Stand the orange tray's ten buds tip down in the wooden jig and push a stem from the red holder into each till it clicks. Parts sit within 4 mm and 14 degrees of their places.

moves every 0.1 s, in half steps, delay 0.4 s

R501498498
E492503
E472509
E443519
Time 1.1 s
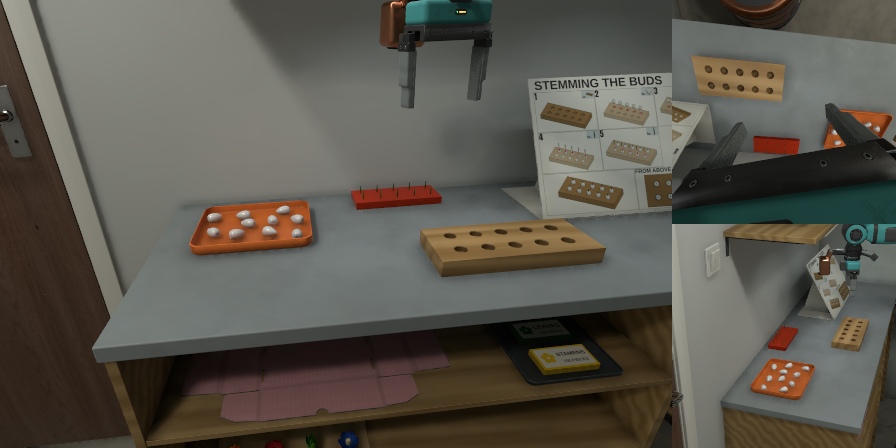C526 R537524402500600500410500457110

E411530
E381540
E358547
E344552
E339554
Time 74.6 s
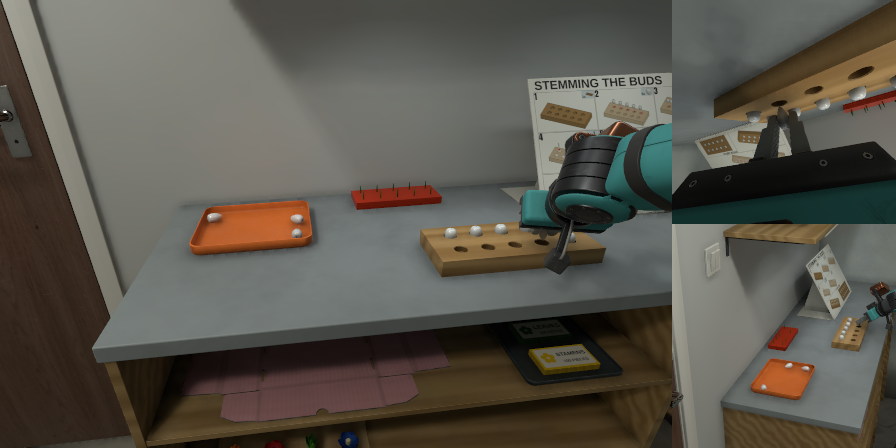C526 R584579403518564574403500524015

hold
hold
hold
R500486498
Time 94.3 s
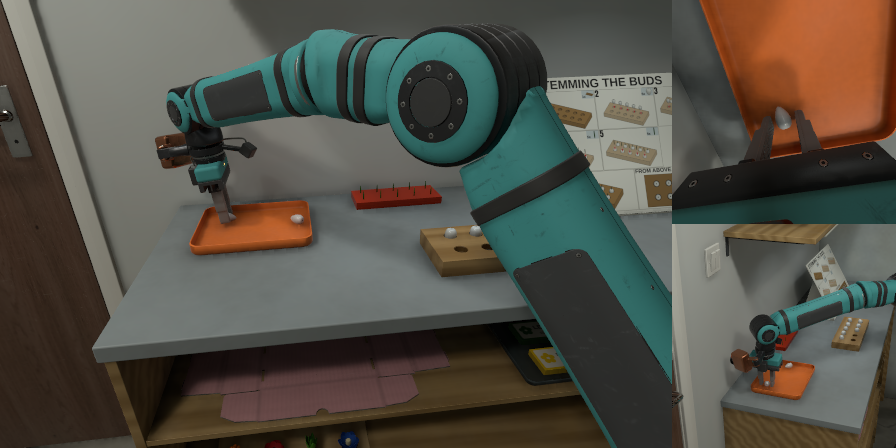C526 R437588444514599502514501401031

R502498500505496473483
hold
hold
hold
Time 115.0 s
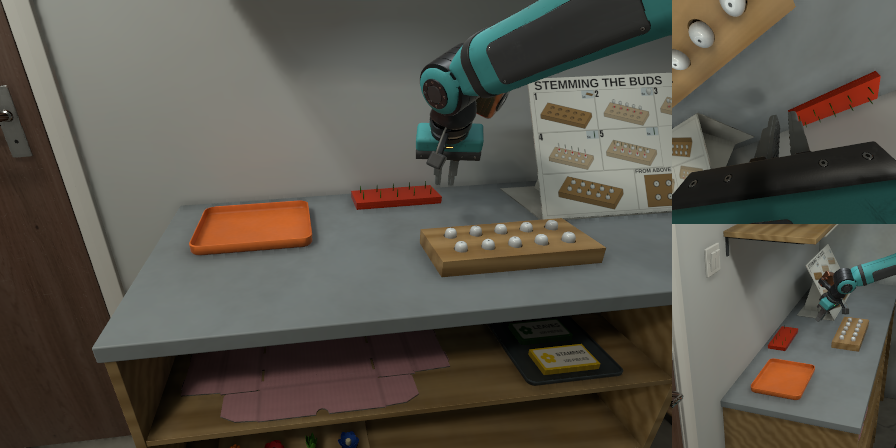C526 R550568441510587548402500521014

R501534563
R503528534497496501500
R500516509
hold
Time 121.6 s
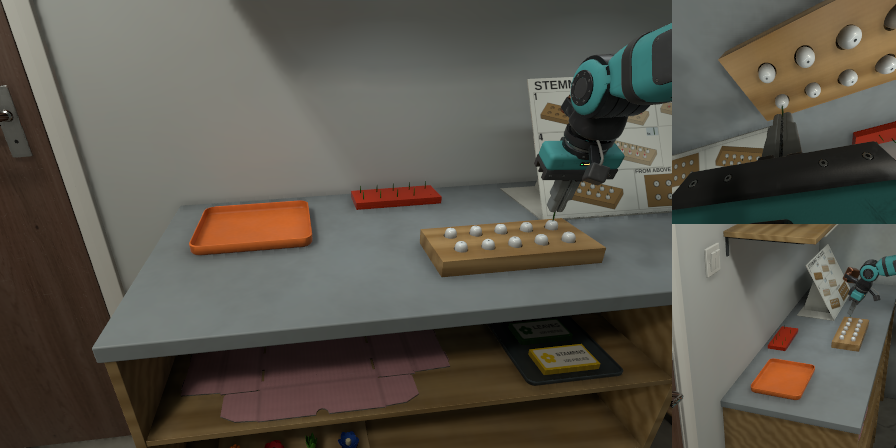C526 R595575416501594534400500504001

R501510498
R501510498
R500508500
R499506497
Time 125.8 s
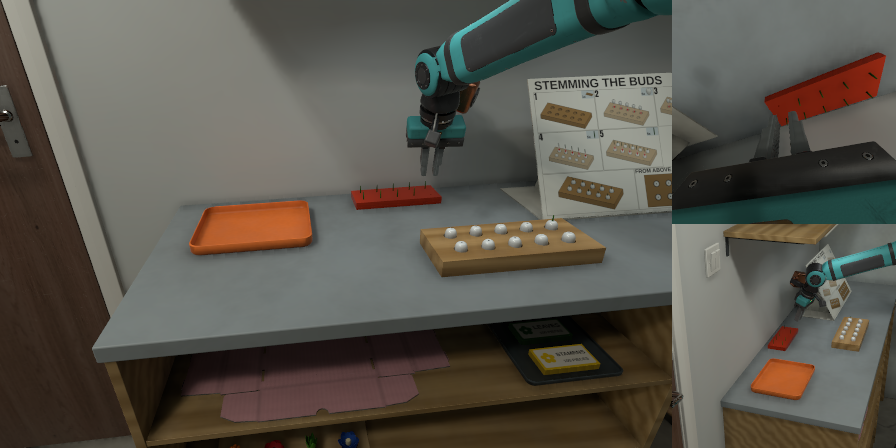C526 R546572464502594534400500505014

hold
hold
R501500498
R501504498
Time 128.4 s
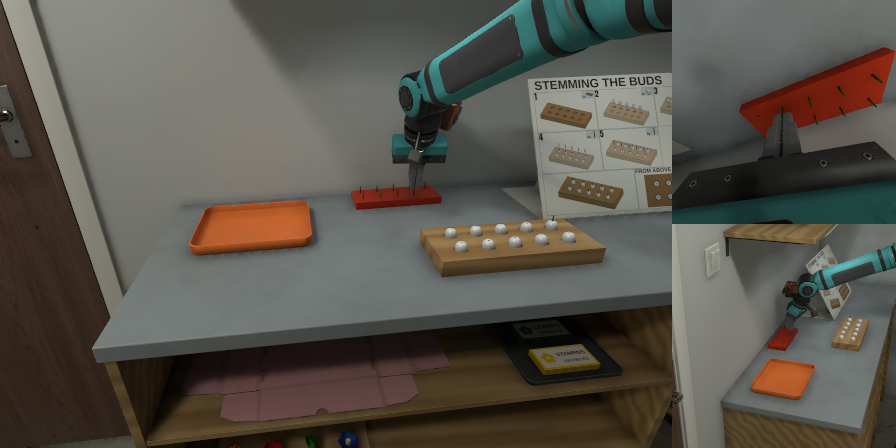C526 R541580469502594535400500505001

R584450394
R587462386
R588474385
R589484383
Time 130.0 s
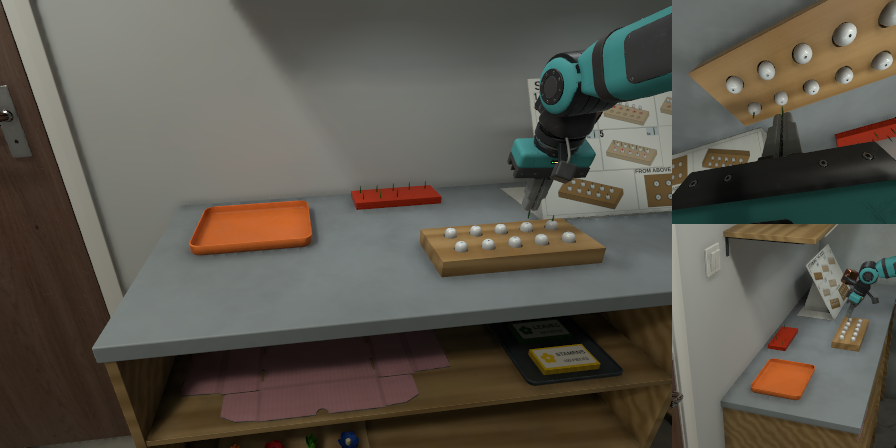C526 R583573415501594535400500505001

R497504496
R497508496
R499510497
R500510500
R500510500
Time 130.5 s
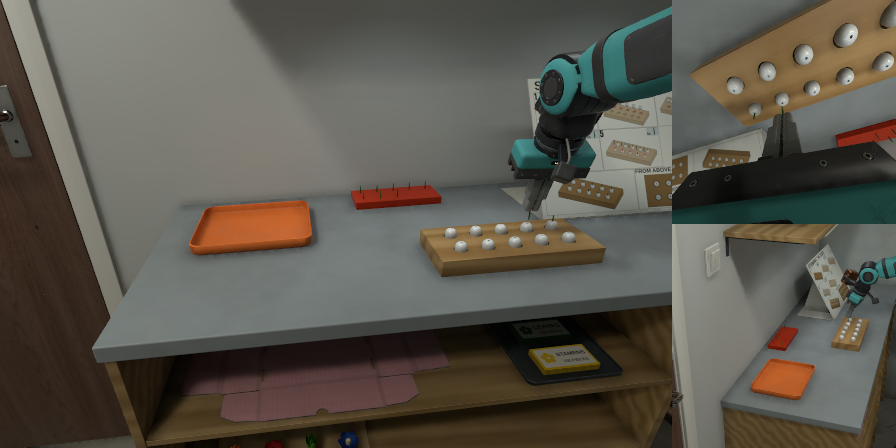C526 R583573415502594535400500505001

R500510500
R501512498
R501512498
R501512498
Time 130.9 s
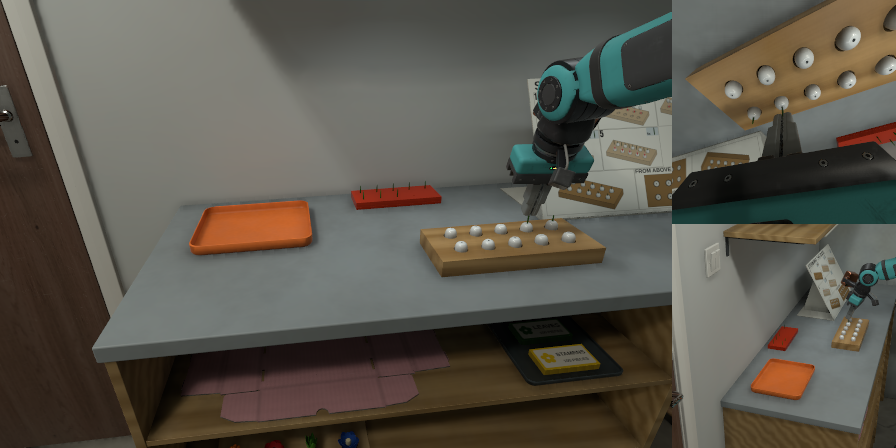C526 R583575415502594535400500505001

R501512498
R501510498
R501508498
R501506498
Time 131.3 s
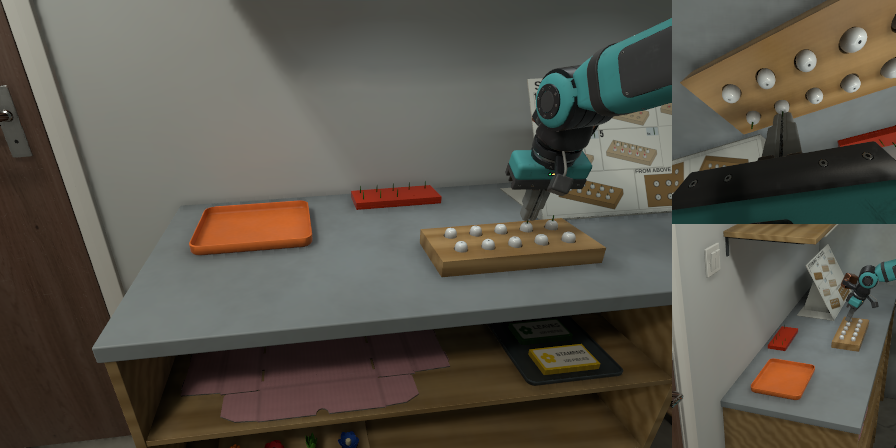C526 R583578415502594535400500505001

hold
hold
R499500497
R499494497
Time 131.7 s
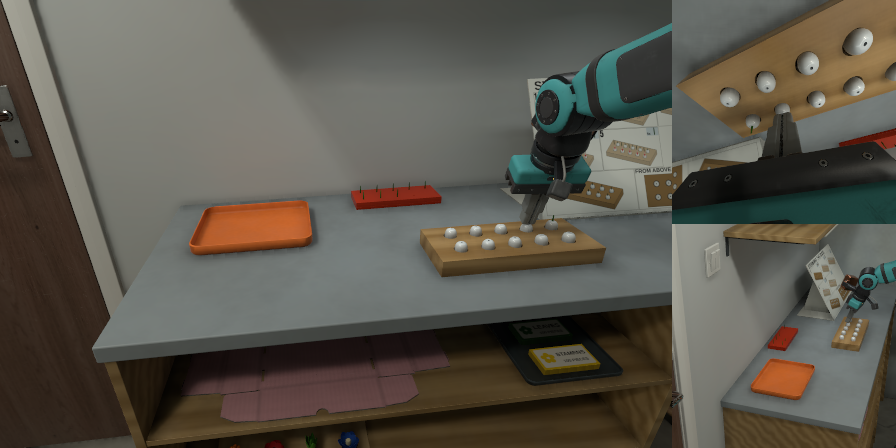C526 R583579415502594535400500505001

R501490498
R501488498
R501490498
hold
hold
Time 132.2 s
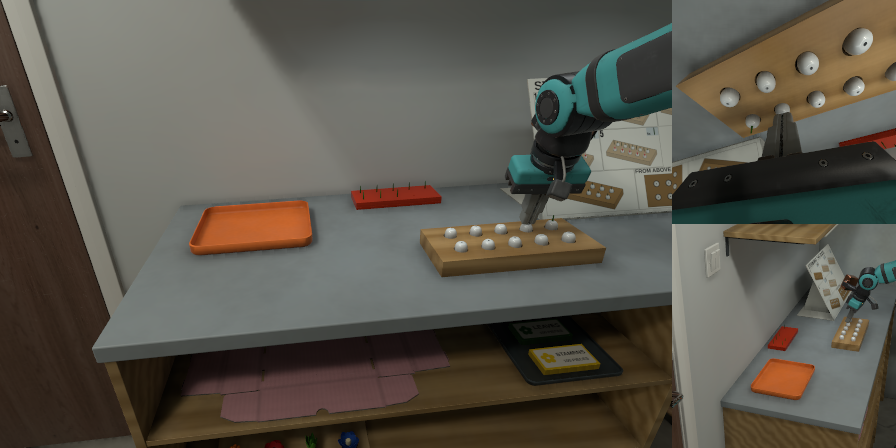C526 R583579415502594535400500505001

hold
R501500498
R501504498
R501506498
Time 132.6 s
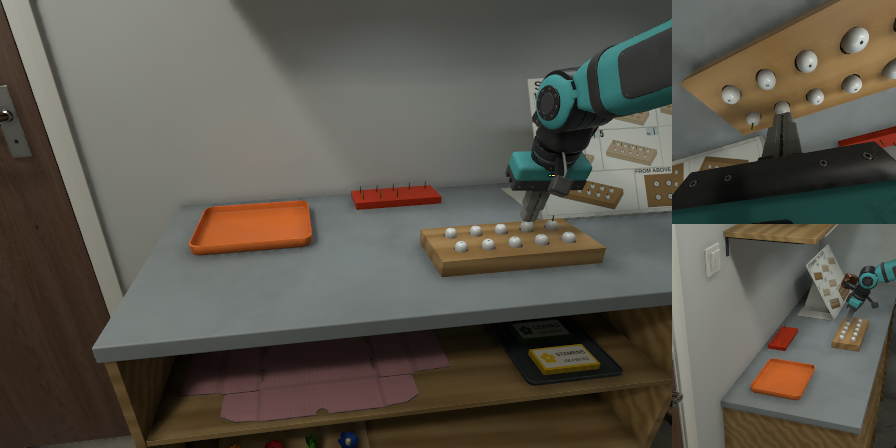C526 R583578415502594535400500505001

R498504499500500500513
hold
hold
hold
R501496498
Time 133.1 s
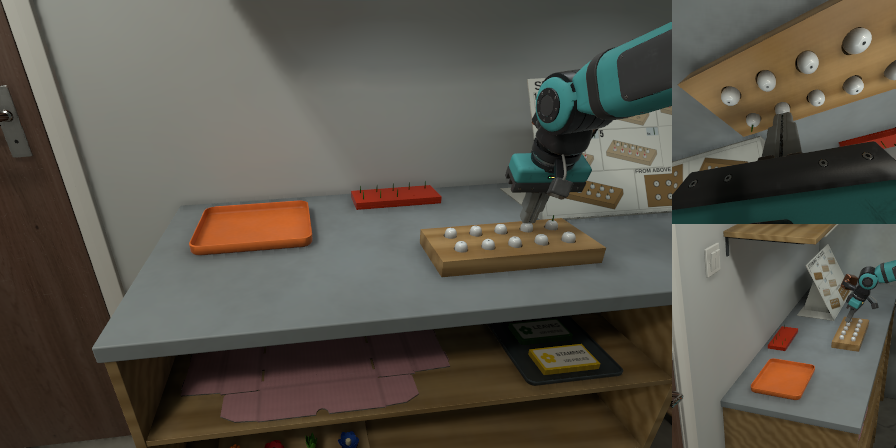C526 R583579415502594535400500505005

R501486498
R500472500
R489456508
R475444524
R451446548
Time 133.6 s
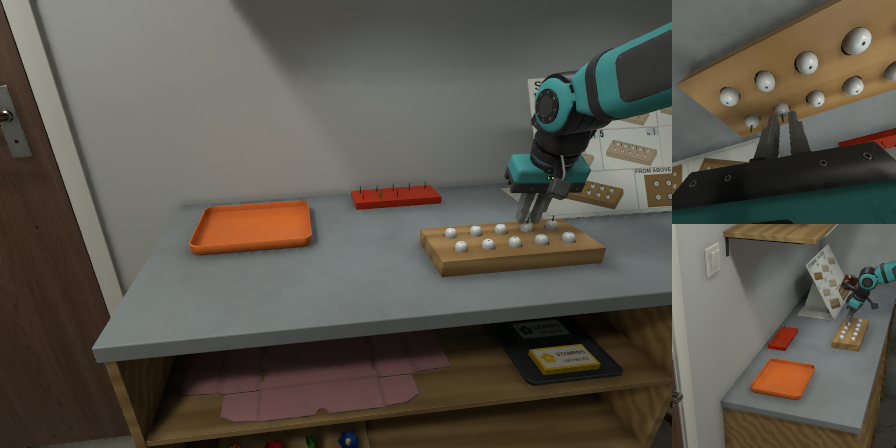C526 R583579415502594534400500505014

R427454570500498500500
R411468586500496500500
R406480593
R406492595502496501500
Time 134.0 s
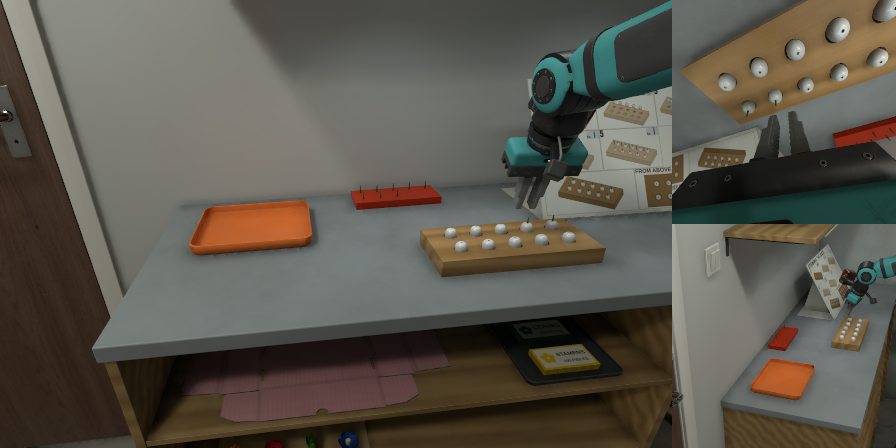C526 R580571418502594535400500505014

R407500593502496501500
R406508592502494501500
R406512592
R407520592501496503500
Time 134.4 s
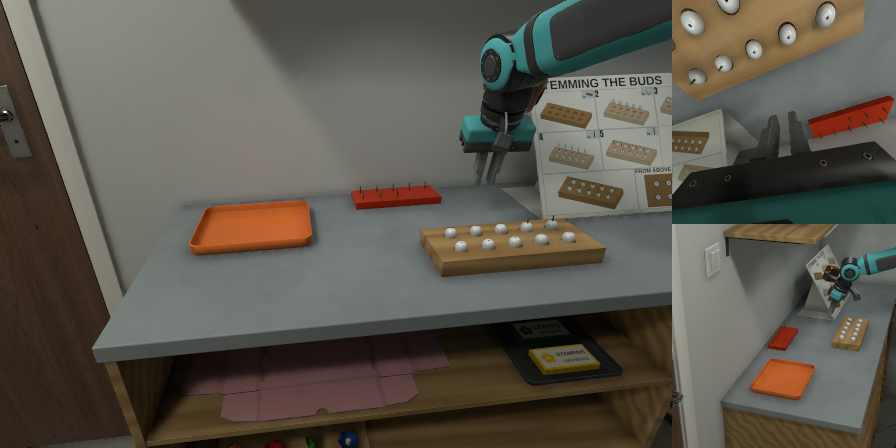C526 R565566433502594534400501503014

R408526588501496503500
R417536581
R430540567
R454540546502498501500
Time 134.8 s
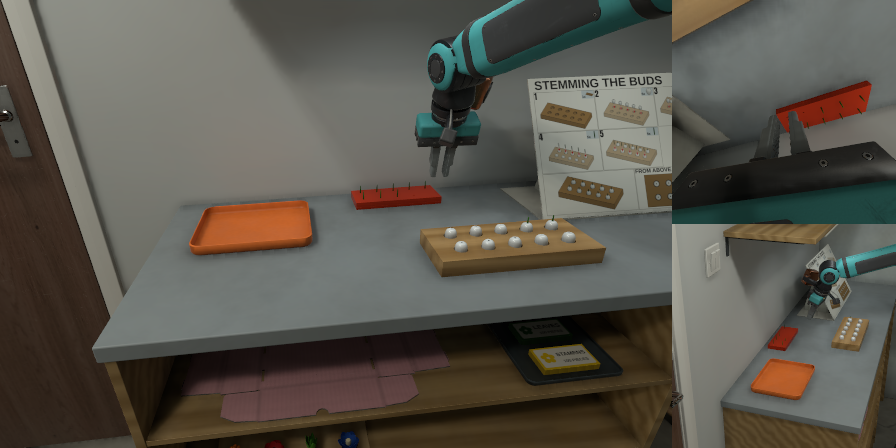C526 R547568451501594534400501501014

R473532524
R491518509
hold
R501498498500500500500
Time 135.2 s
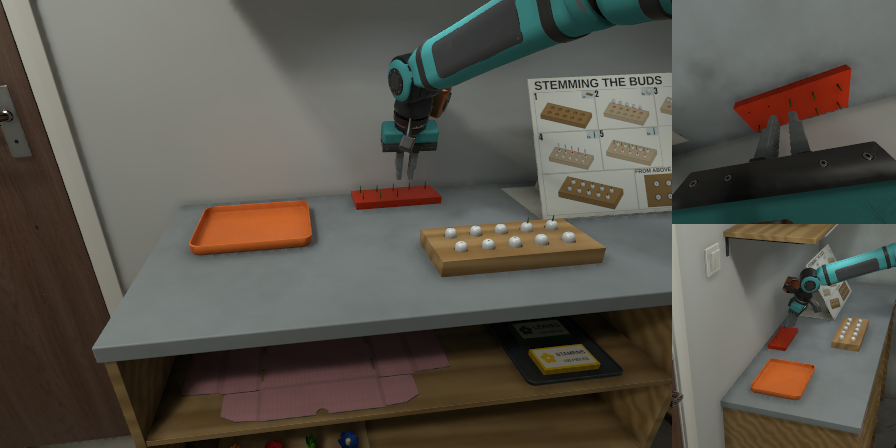C526 R533575465500594534400500499014

hold
hold
R501500498
R501504498
R503510499
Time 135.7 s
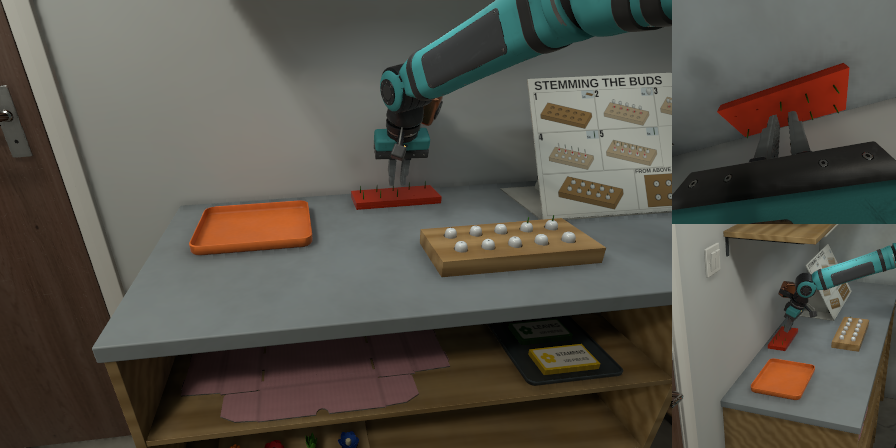C526 R531578467499594534400500498014

R503514499
R503518499
R503518499
R501514498
R500508500
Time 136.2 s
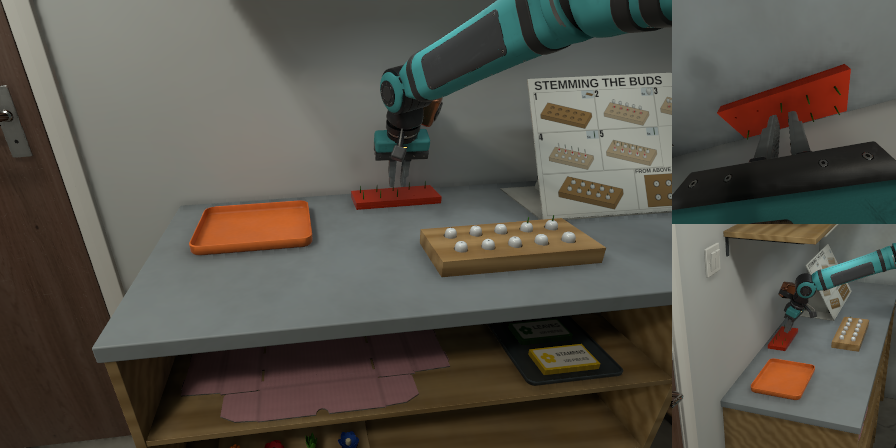C526 R531579467499594534400500498014

hold
hold
R501498498500500500486
hold
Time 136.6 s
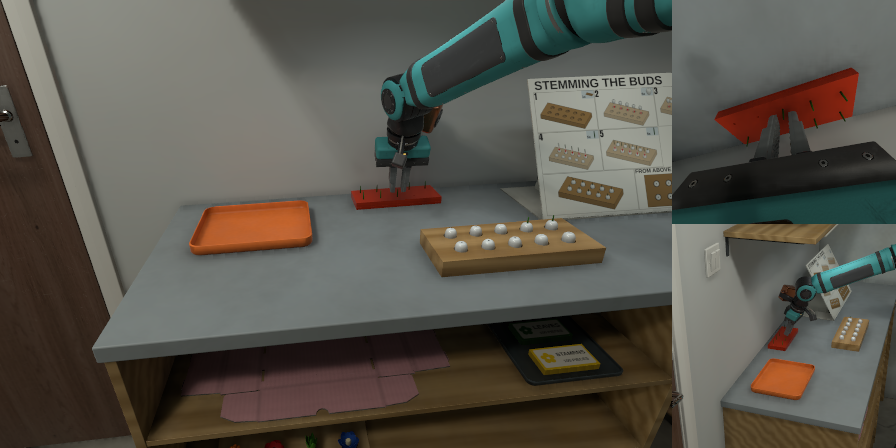C526 R531583467499594534400500498014

hold
hold
hold
hold
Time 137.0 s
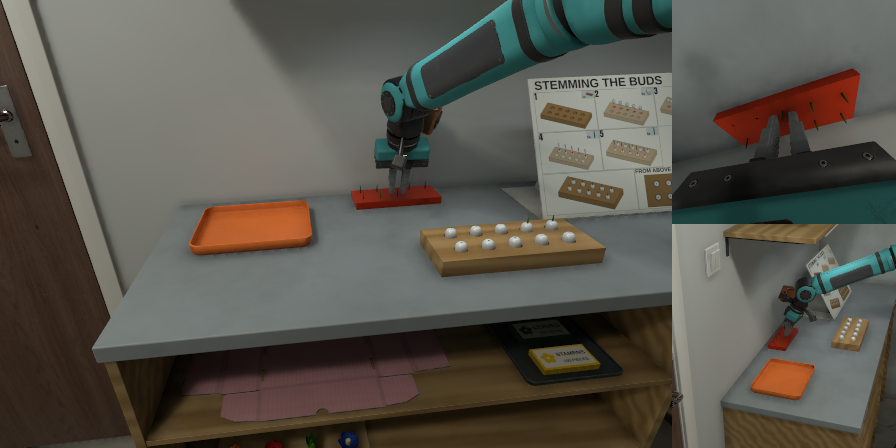C526 R531584468499594534400500498011

R501490498
R501484498
R501474498
R502466497
R510450483
R523436467
R544432438
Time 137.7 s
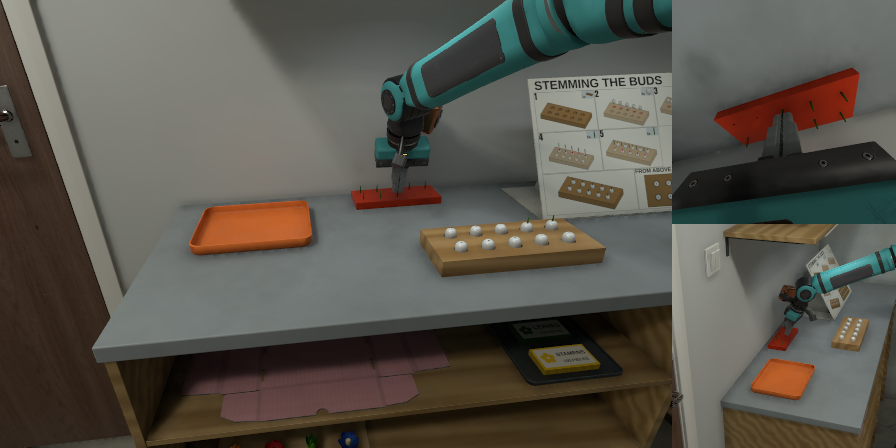C526 R531583467499594534400500498001

R565438413
R577450394
R584462387
R585476385
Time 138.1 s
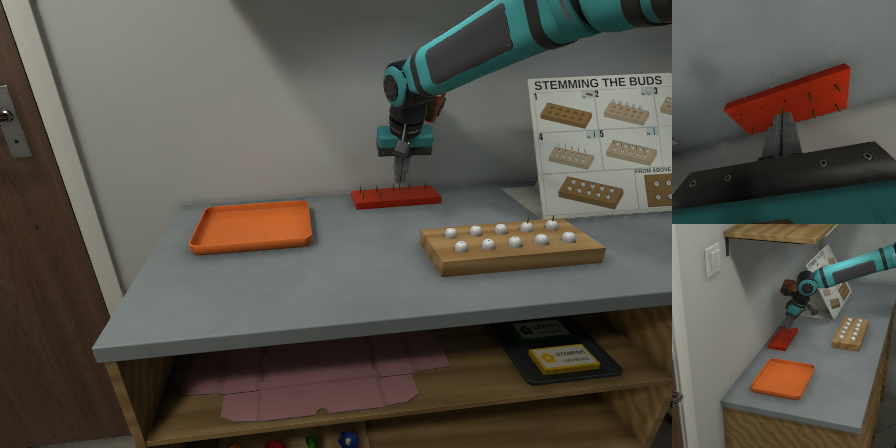C526 R533575465499594534400500498001

R584484382
R585494382
R584506384
R578522395
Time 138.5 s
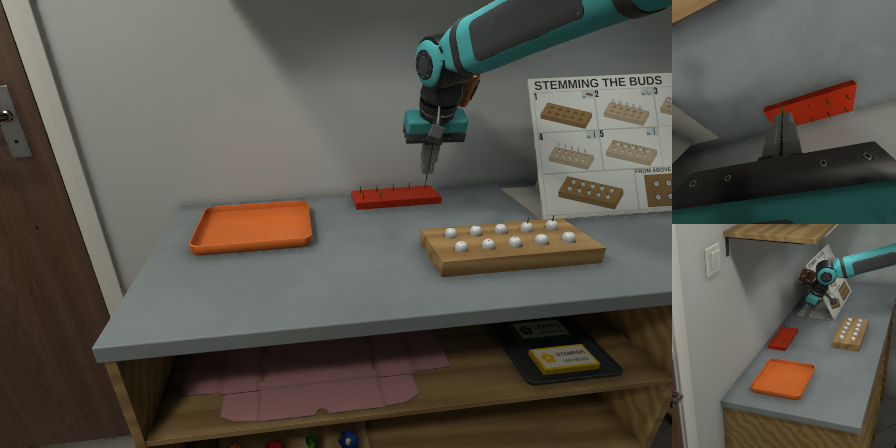C526 R546566448499594535400500498001

R567536409
R544540438
R524536465
R510522487
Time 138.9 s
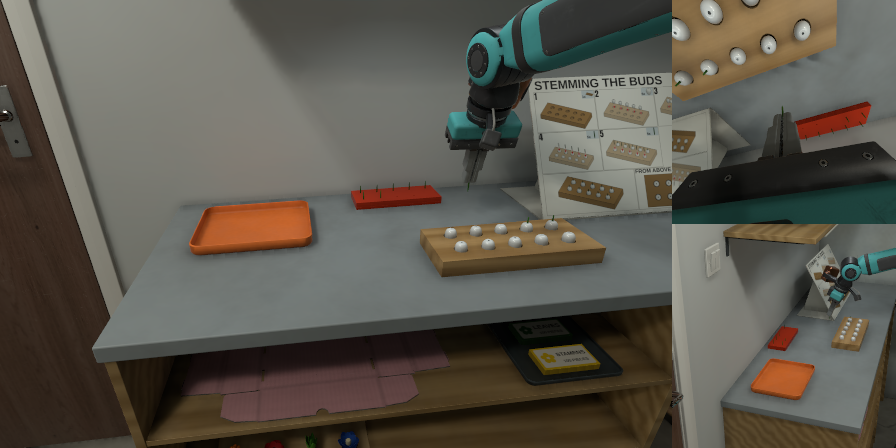C526 R561564427499594535400500498001

hold
R501500498
hold
hold
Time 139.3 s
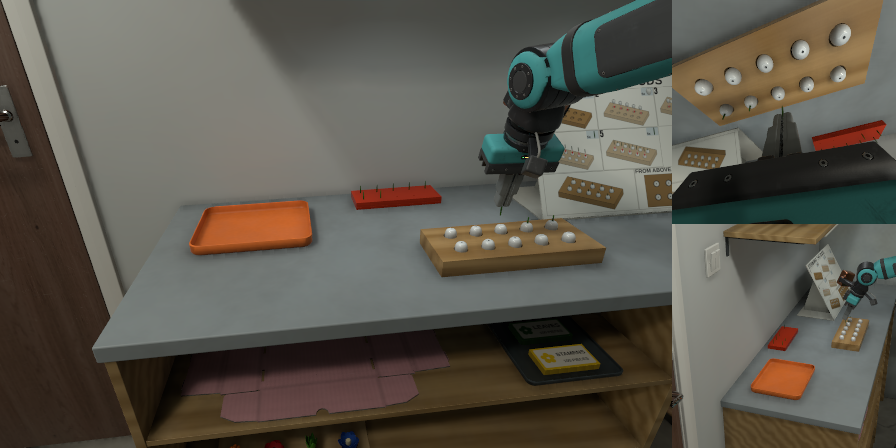C526 R570571414499594535400500498001

R499502497
R499506497
R501508498
R501508498
R501510498
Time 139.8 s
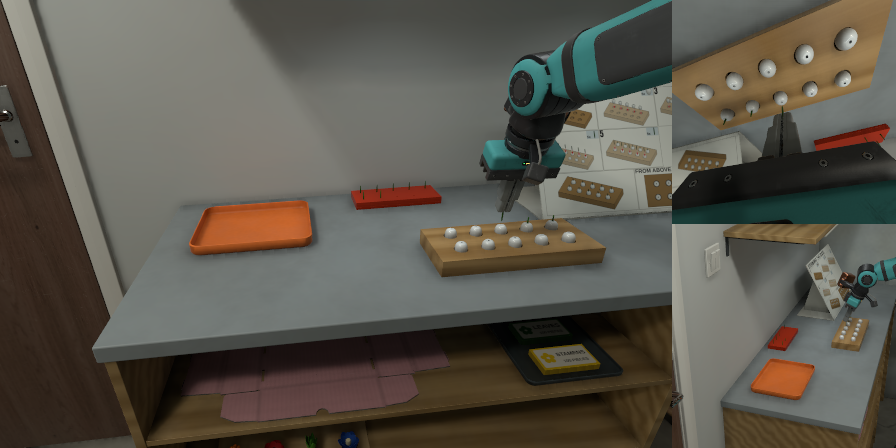C526 R571573414499594534400500498001

R501512498
R501512498
R504512497
R502512497
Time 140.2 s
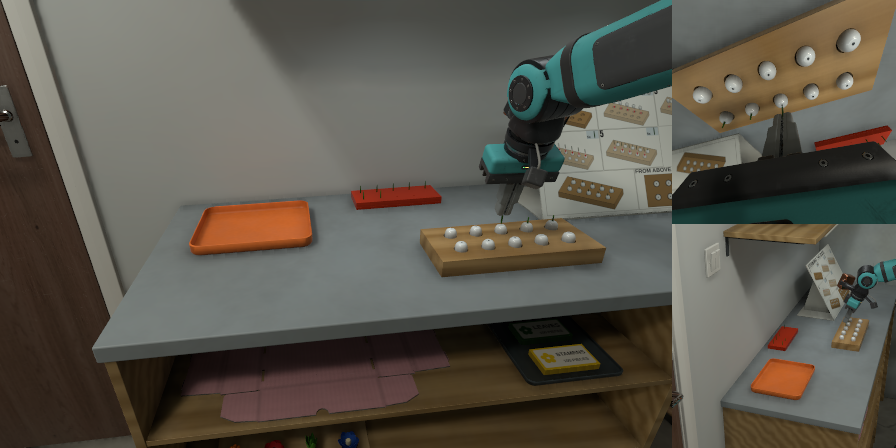C526 R571575414499594534400500498001

R501512498
R501510498
R501510498
R501508498
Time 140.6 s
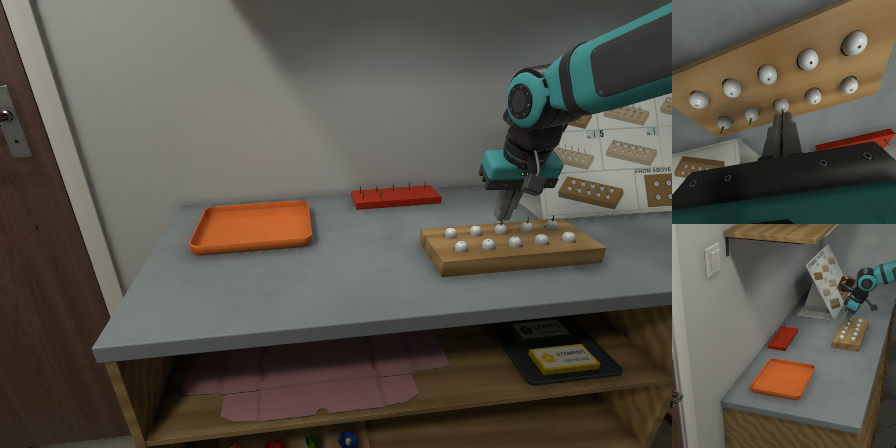C526 R571577414499594534400500498001

hold
hold
hold
R501500498
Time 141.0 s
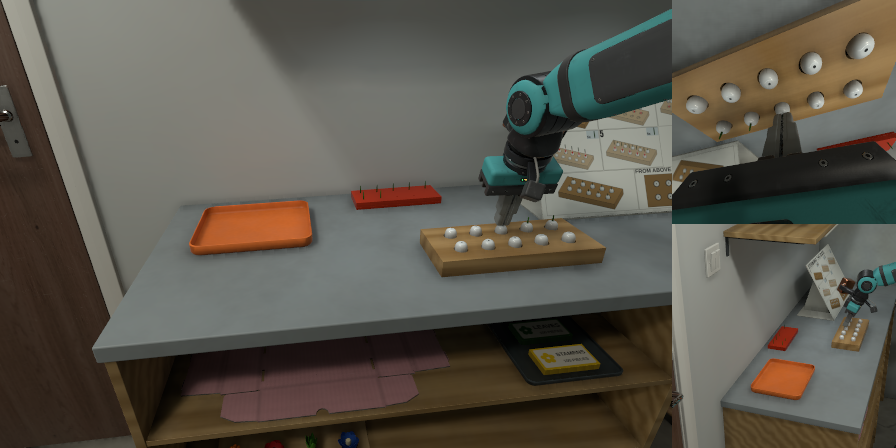C526 R571579414499594534400500498001

R501494498
R501490498
R501488498
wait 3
R498500499
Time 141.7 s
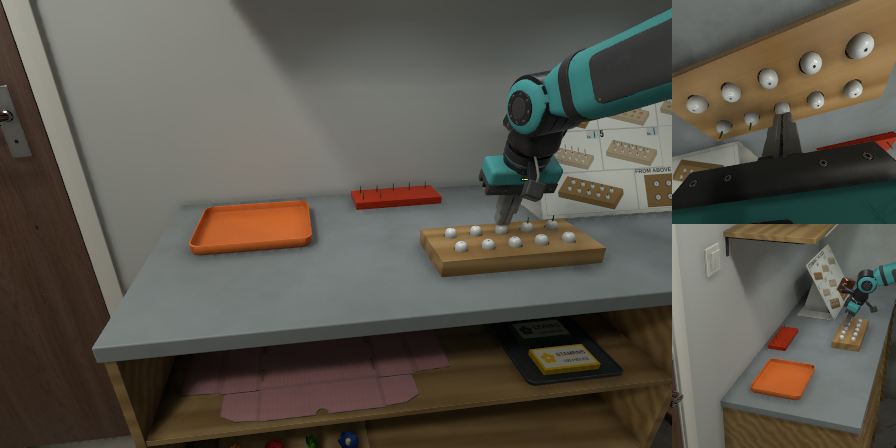C526 R571579414500594534400500498001

R498504499
R501506498
R501504498502500501513
hold
hold
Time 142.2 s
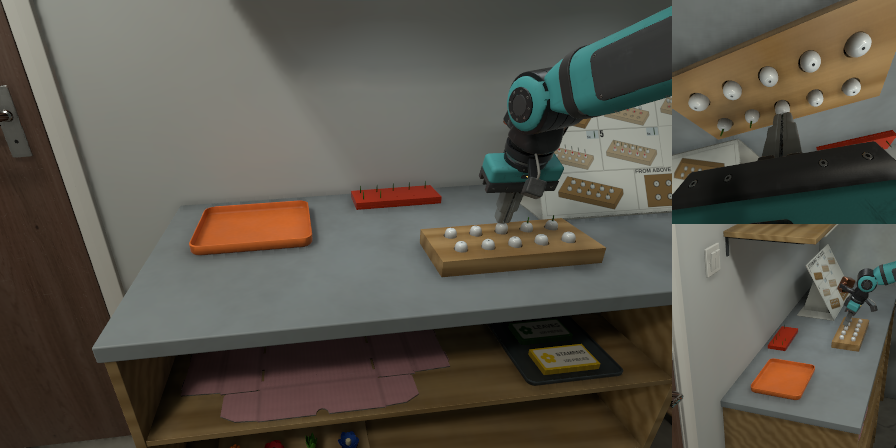C526 R571578414499594534400500498001

hold
R501496498
R501486498
R498472499
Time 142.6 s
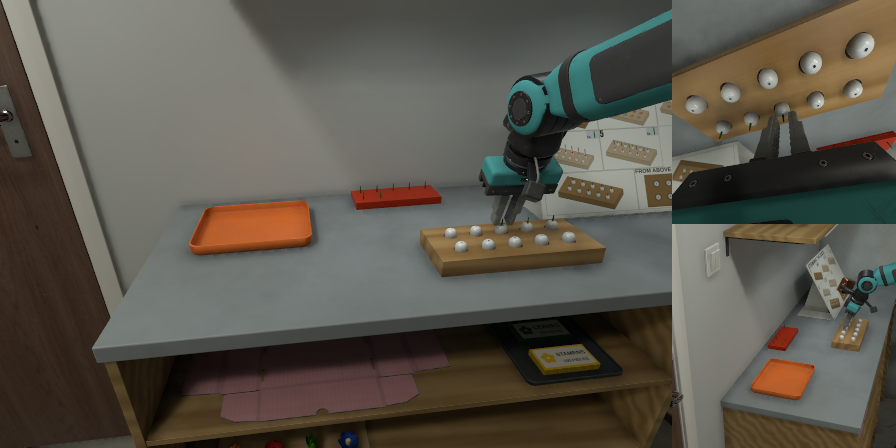C526 R571579414499594535400500498014

R491456509
R476444523500496500500
R452446549501492498500
R430454571503488499500
R415470587504484500500
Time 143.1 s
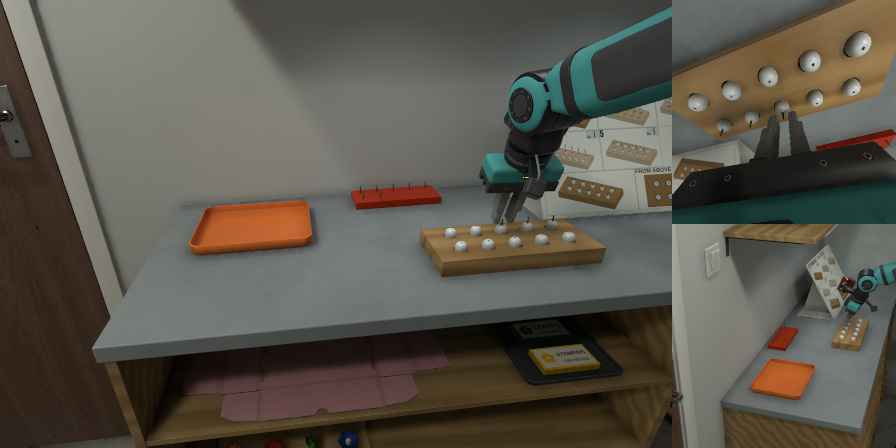C526 R571577414499594535400500498014

R412482592503482502500
R409492592503480502500
R409500593504482500500
R408508594506482502500
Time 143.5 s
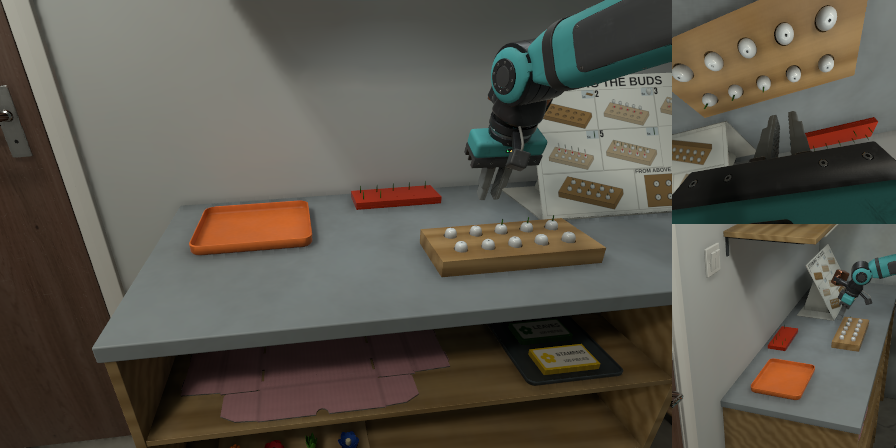C526 R564568421498594535400500494014

R408514594506482502500
R409520592505480504500
R412526589505482504500
R421536580503484503500
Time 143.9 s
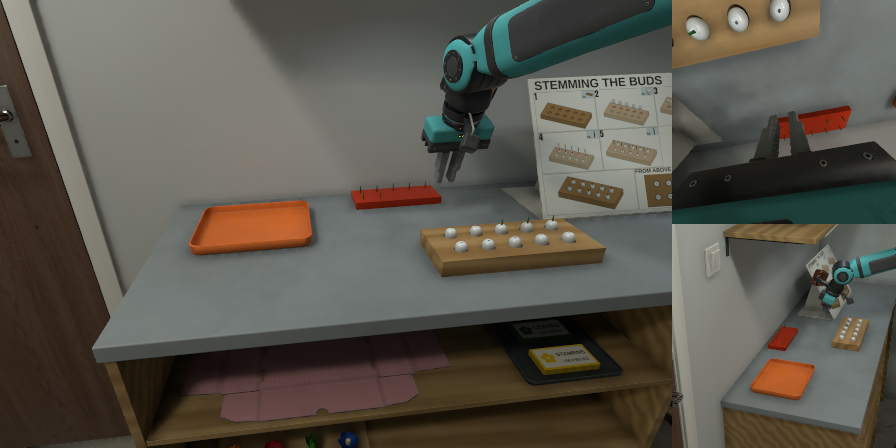C526 R547566439494593536401501483014

R433542566504488501500
R457538547
R477530525
R492516509501498501500
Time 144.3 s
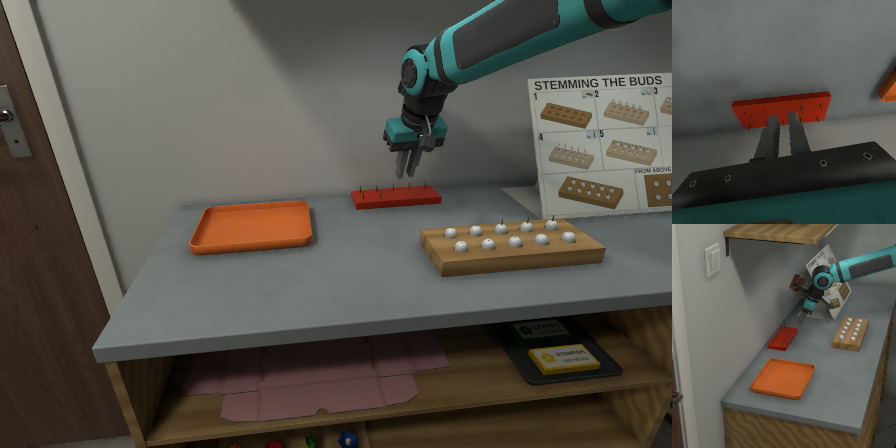C526 R530570456489592538404500472014

hold
hold
hold
R500502497
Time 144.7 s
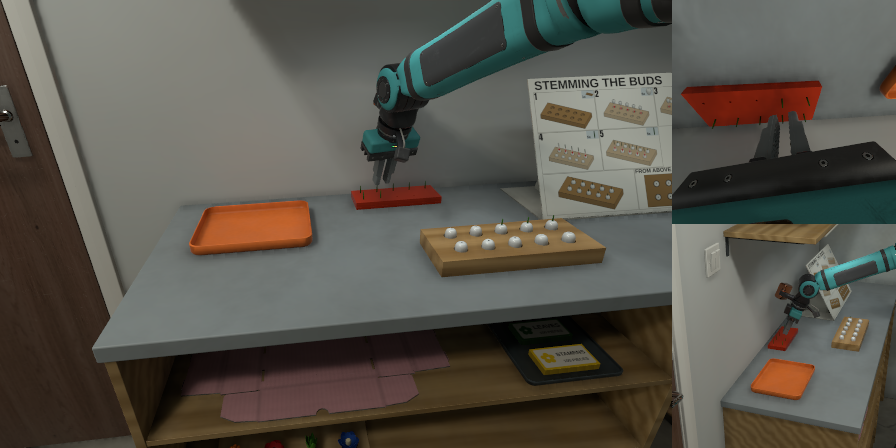C526 R521577466487591538406501467014

R501508499
R503518497
R503524497
R503520497
R501514499
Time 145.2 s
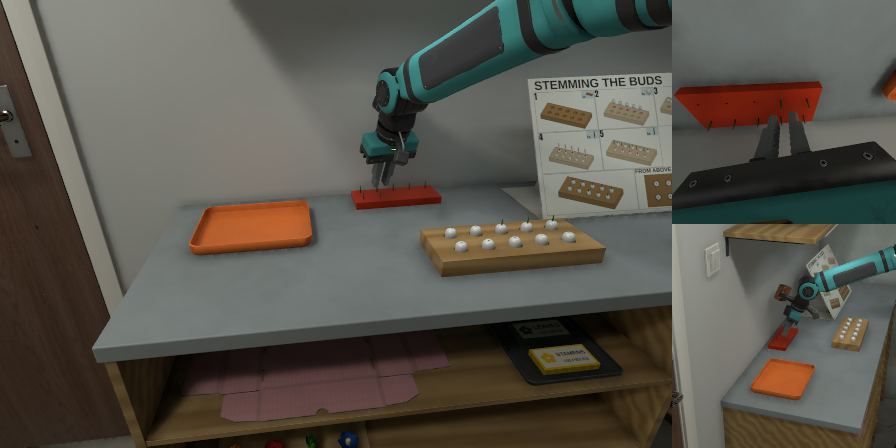C526 R521578466486591539406500466014

hold
hold
hold
R499498499500500500486
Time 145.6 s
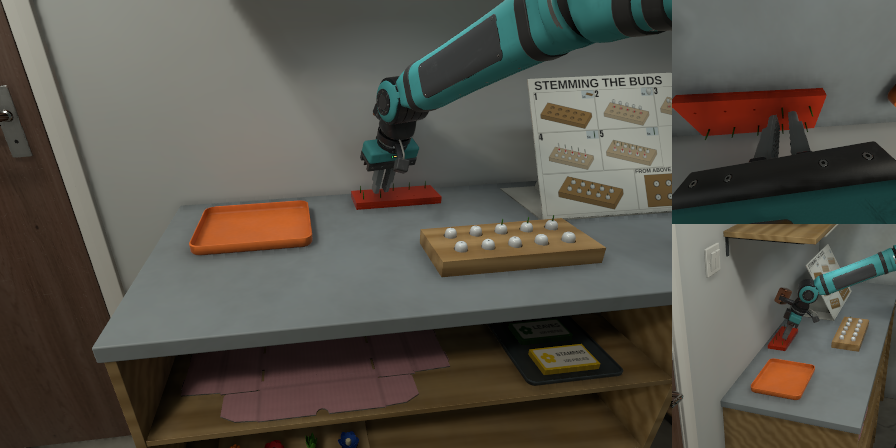C526 R521583466486591538406500466014

hold
hold
R501498499
hold
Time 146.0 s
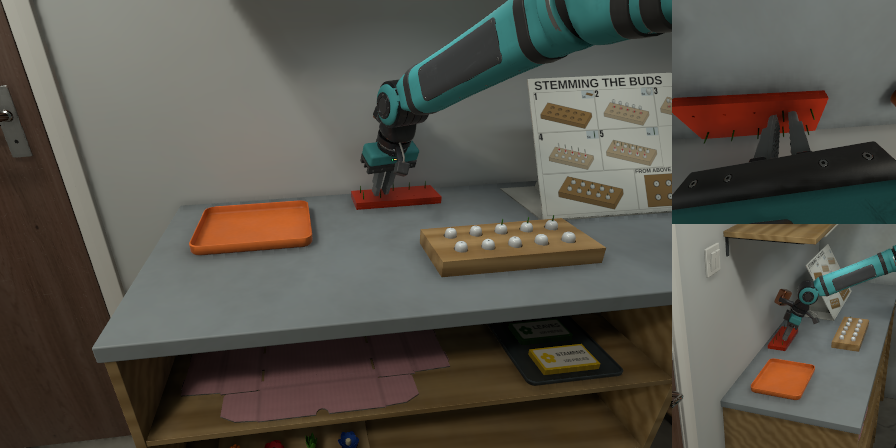C526 R521584466486591539406500466014

hold
R501490499
R501484499
R500474497
R501466496
R510450484
R522438469
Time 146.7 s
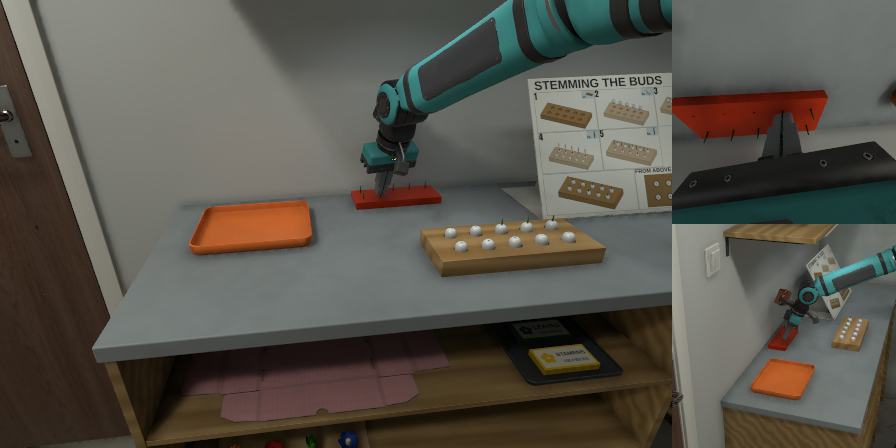C526 R521583466486591538406500466001

R543434438
R562438413
R575450394
R582462387
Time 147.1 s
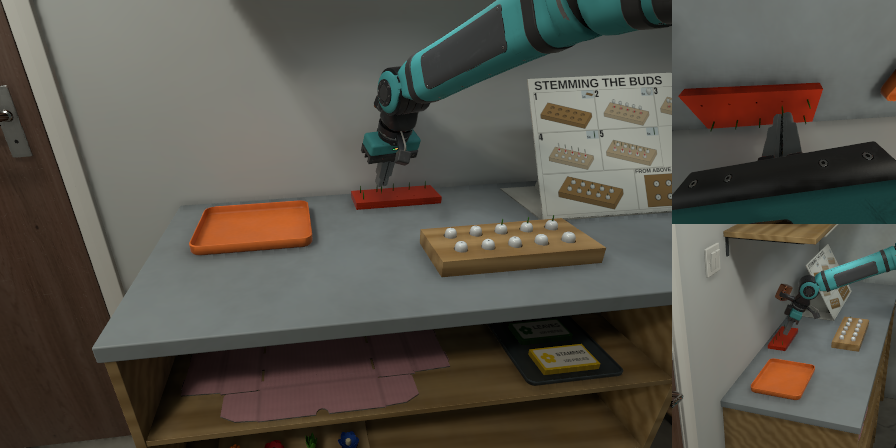C526 R522577465486591538406500466001

R582476384
R582484384
R583496383
R581506384
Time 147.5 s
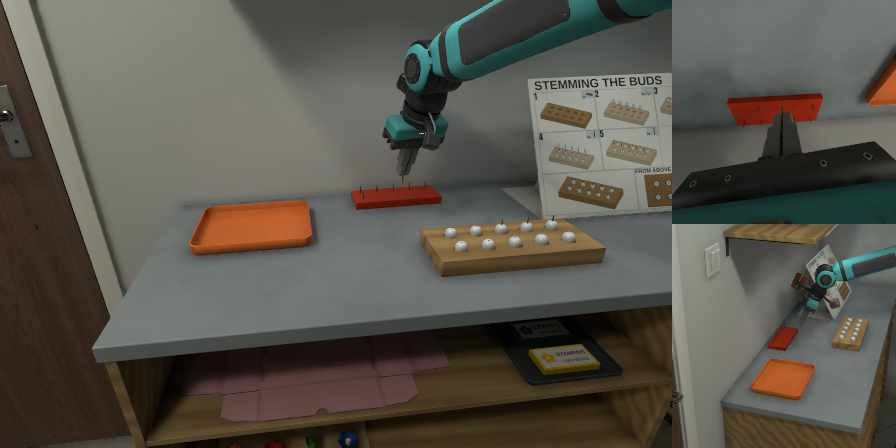C526 R533566449486591539406500466001

R575522394
R565534410
R543540438
R525536466
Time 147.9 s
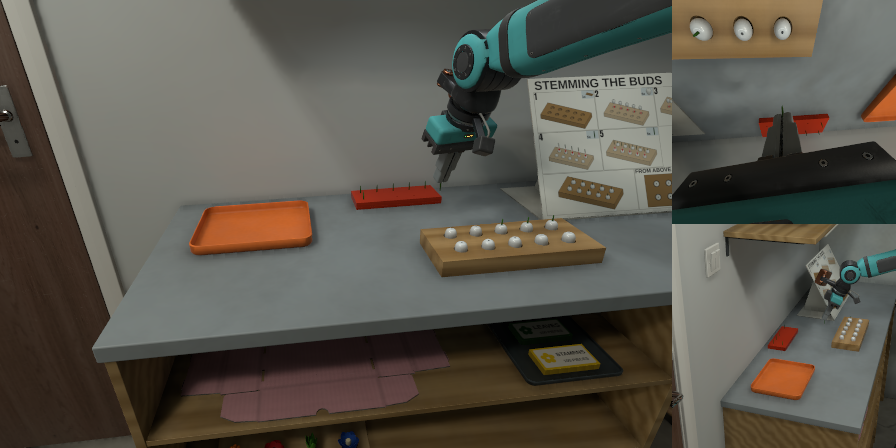C526 R548564428486591539406500466001

R508524486
hold
hold
hold
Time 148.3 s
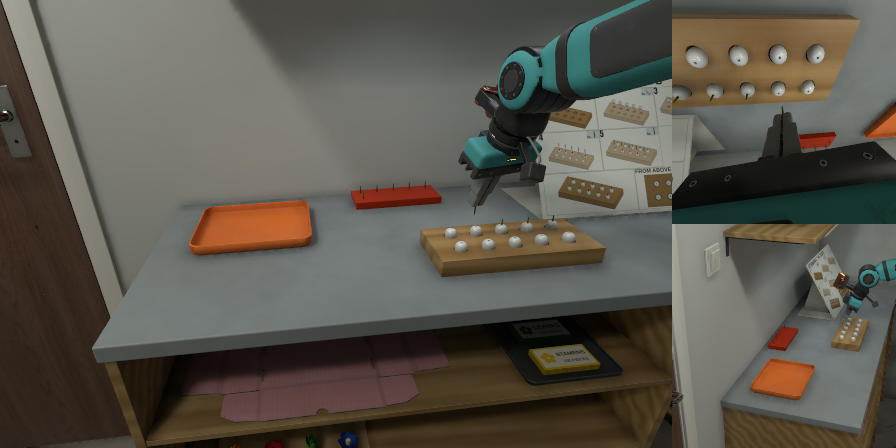C526 R558570413486591539406500466001

hold
R500500500
R500504500
R500506500
R501508499
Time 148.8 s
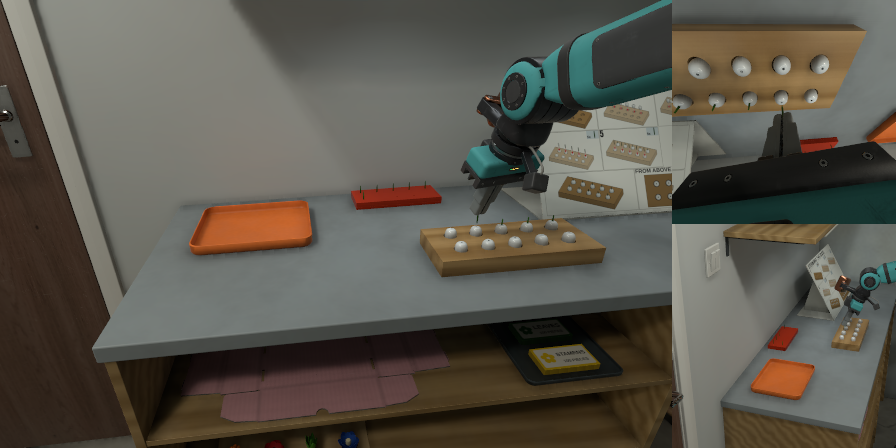C526 R559573412486591538406500466001

R501510499
R501512499
R500512497
R501512496
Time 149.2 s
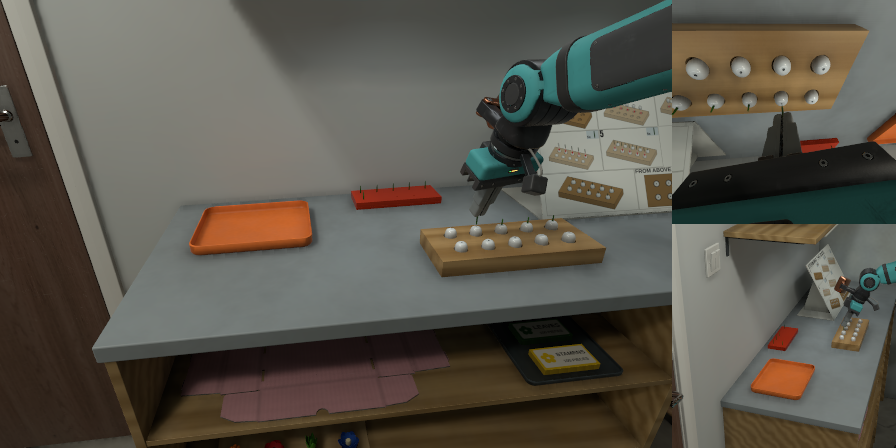C526 R559574413486591538406500466001

R500512494
R501512496
R500512497
R501510499
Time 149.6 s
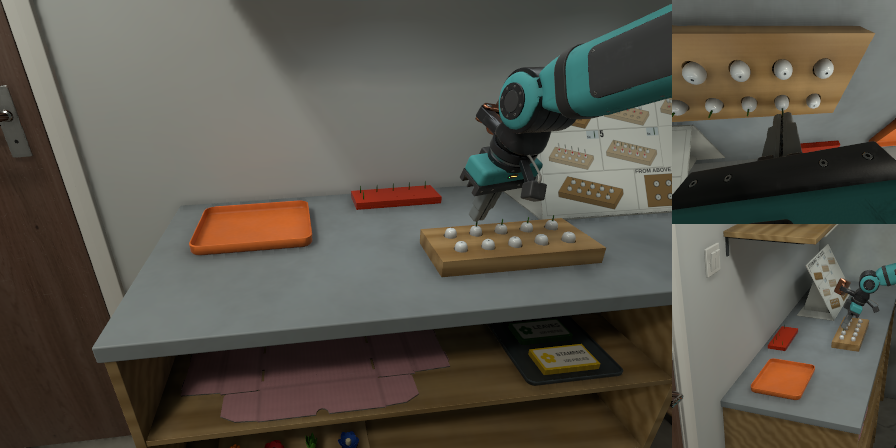C526 R559576413486591538406500466001

R500508500
hold
R500504500
hold
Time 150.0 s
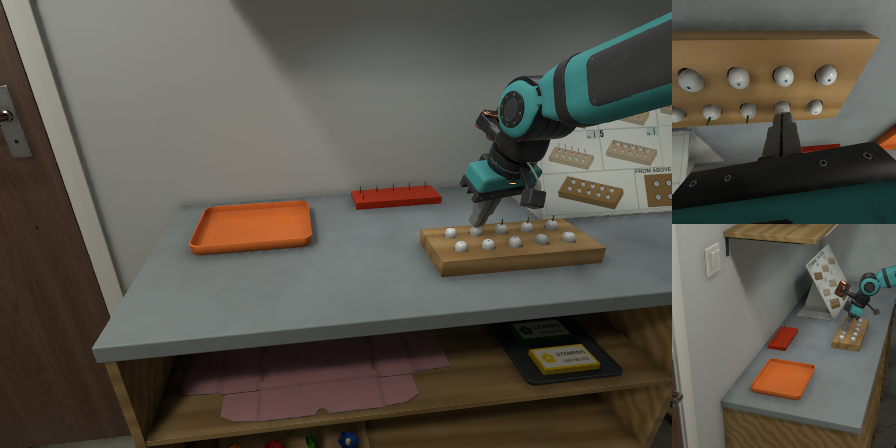C526 R559579412486591538406500466001

R501498499
R501494499
R501490499
R499488499
R500488497
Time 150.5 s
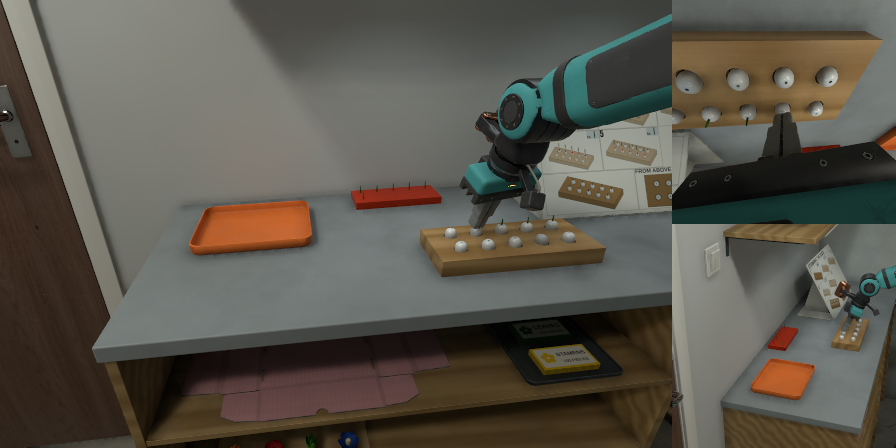C526 R559579412486591539406500466001

hold
R501496499
hold
hold
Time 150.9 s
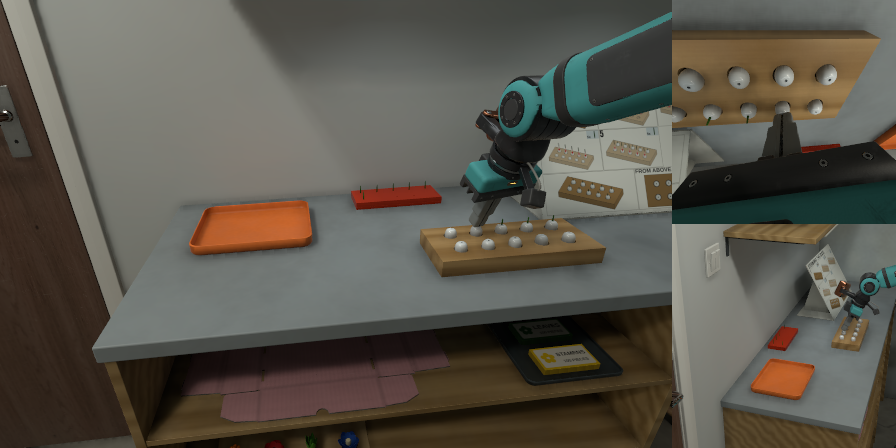C526 R559578412486591538406500466001

hold
R500502497
R500506497
hold
R500502500501500501513
hold
